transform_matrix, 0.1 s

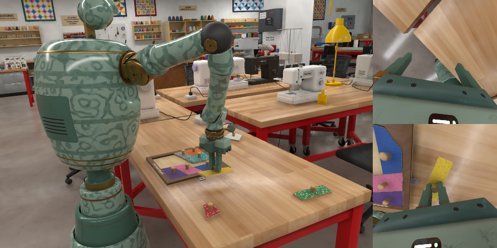R 143 -476 71, 0 -1 -100, -16 -99 0, 15. L 484 336 135, 1 0 -100, 0 -100 0, 110. Base. Camera -747 -898 547, 82 50 -29, 50 -86 -5
right matrix: 0.988 -0.157 0.004 0.143 -0.157 -0.988 -0.005 -0.476 0.005 0.005 -1.000 0.071; gripper: 0.015
left matrix: 1.000 -0.001 0.007 0.484 -0.001 -1.000 0.005 0.336 0.007 -0.005 -1.000 0.135; gripper: 0.110
base: 0.000 0.000 0.000

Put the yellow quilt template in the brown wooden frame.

right matrix: 0.993 -0.114 0.004 0.191 -0.114 -0.993 -0.004 -0.426 0.004 0.004 -1.000 0.075; gripper: 0.000
left matrix: 1.000 -0.001 0.006 0.484 -0.001 -1.000 0.005 0.335 0.006 -0.005 -1.000 0.135
